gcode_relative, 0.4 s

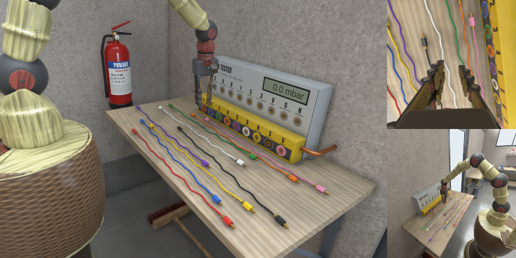R 634 -146 156, 10 5 -99, 90 -44 7, 30. Base. Camera -184 -795 527, 69 58 -43, 66 -75 4

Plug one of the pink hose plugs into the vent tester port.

G91 G1 X72.0 Y47.7 Z-40.6 A1.0 B-0.7 C9.1 S29.7
